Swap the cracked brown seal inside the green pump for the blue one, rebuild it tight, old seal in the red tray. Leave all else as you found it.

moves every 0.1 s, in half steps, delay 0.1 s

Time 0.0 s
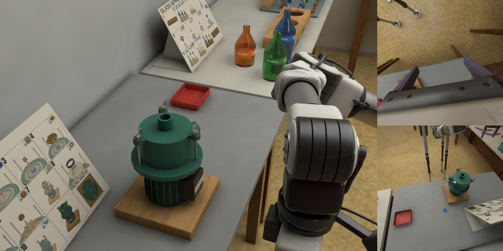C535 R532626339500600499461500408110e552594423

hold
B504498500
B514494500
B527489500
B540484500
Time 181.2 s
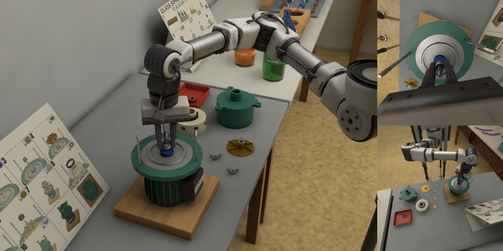C535 R483662463499600499401499487022e549612525

R500510500
hold
hold
hold
R500500500500500500522
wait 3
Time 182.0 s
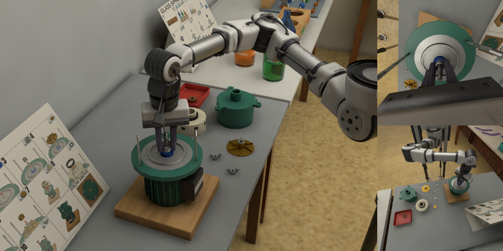C535 R483663463499600499401499487022e549613525

hold
hold
hold
hold
R500480500
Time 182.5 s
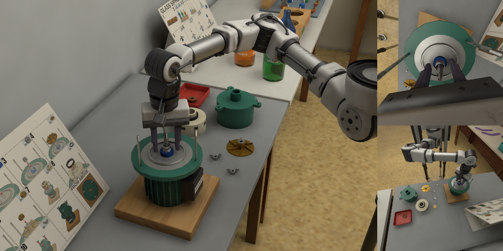C535 R483663463499600499401499487044e549613525

R498458501
R498428501
R502410503
R519412518
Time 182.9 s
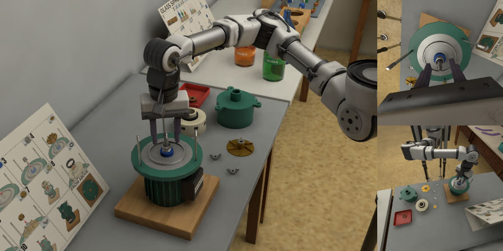C535 R483655463499600499401499487044e549609524

R536430538500502500496
R556462561
R571488577
R575502583
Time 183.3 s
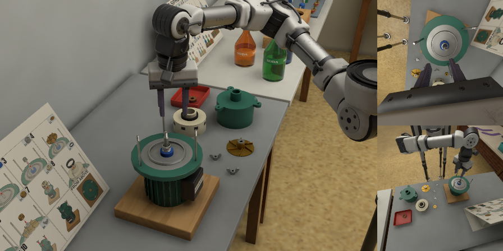C535 R490640470499600499401499487044e558603527

R577502585e606506541
R578502584e614492529
R580502583e614502525
R578504584e614500515
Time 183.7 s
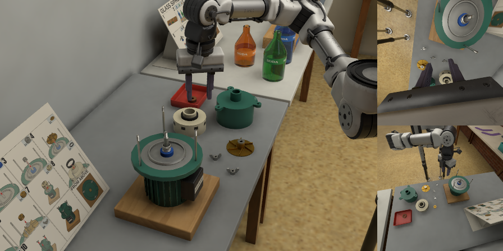C535 R506640488499600499401499487040e581604536

R577504585e616496505
R577506582e610506500
R577512579e607506492
R572532576e602506486
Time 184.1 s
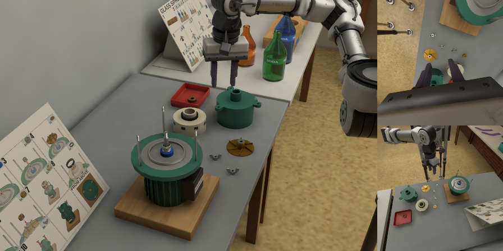C535 R523641506499600499401499487040e606605538

R565552569e589524488
R549578551e564546495
R530598533
R515608516
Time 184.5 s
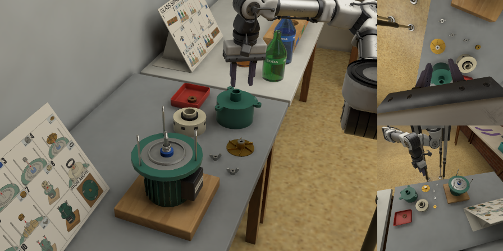C535 R537652520499600499401499488040e625611536

R506610505
R502612499
R499612498
R499606498
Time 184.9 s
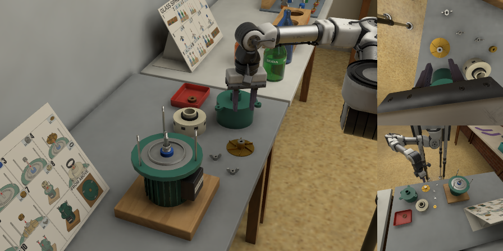C535 R539676522499600499401499488040e628623537

R499598498501498502500
R499574498
R499550498
R502524499
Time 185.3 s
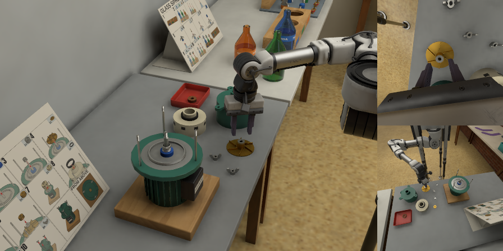C535 R538697522499600499401499487040e628633537

hold
hold
hold
R498514501
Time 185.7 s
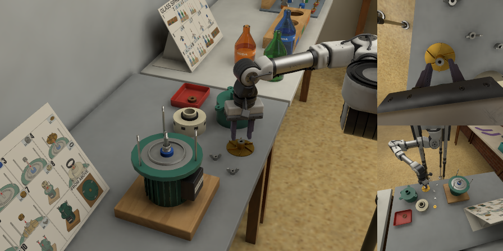C535 R539700522499600499401499487040e628634537

R498528501
R500534500
R500530500
R500518500
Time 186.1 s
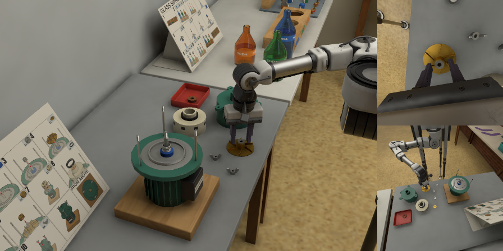C535 R539704522499600499401499487040e628636538

R500506500
hold
R500500500500500500460
R500500500
hold
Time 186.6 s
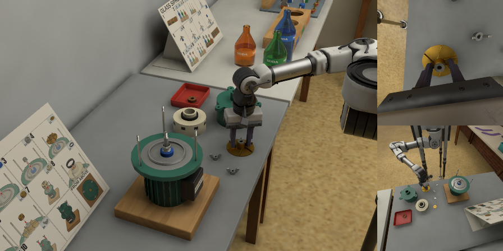C535 R539707522499600499401499487040e628637538

hold
hold
hold
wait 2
R500482500
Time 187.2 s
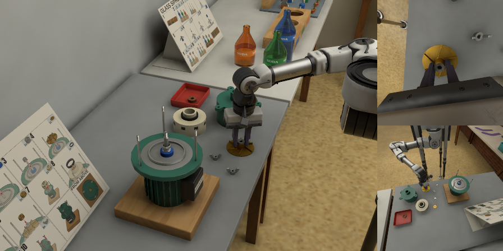C535 R539707522499600499401499487025e627637538

R500458500500502500500
R501430502500506500500e504472499
R500406503500512500500
R500394503500516500500
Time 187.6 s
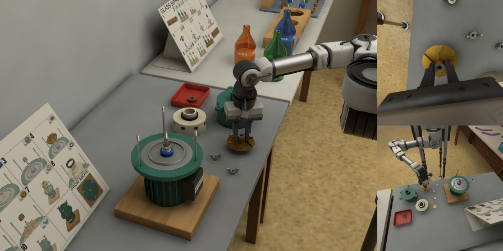C535 R539699522499600499401499489025e628634537

R500390500500516500500
R500388500499516498500
R501388502499516498500
R498388501500516500500
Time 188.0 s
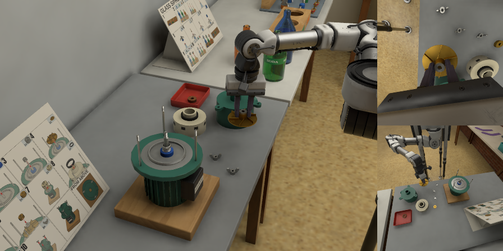C535 R539675522499600499400499501025e628622537

R497390500500518500500
R490392490500518500500
R478398477500518500500
R459414459500518500500
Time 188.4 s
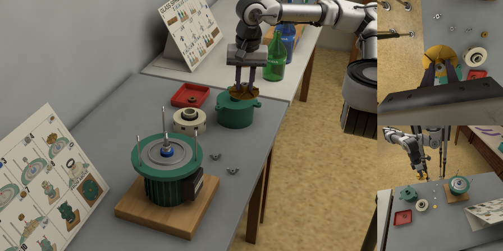C535 R538652522499600499401499513025e626609535

R443436441500518500500
R433462428500516500500
R427480423500514500500
R424492419500512500500e397488503
